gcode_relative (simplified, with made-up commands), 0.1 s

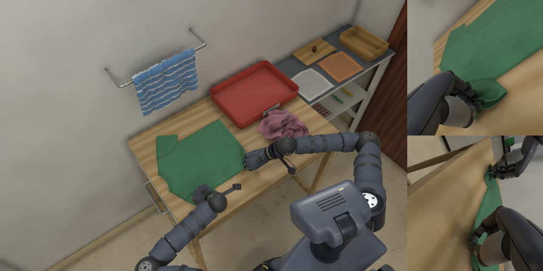R 529 -114 833, 58 0 -82, 0 100 0, 0, tips 14 41 122, 17 54 124, 7 45 63, -10 43 56, -22 42 51. L 485 127 836, 0 0 -100, -100 0 0, 0, tips 17 -49 120, 19 -60 126, 4 -53 123, -12 -52 122, -27 -54 109. Base. Camera -40 369 2099, 52 -26 -81, -55 -83 -8

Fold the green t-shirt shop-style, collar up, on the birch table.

T1 G91 G1 X0.6 Y-0.2 Z2.0 A0.0 B0.5 C0.0 S0.0
T2 G91 G1 X0.4 Y-0.3 Z2.7
T2 M100 (ring) 0.0 0.9 0.0
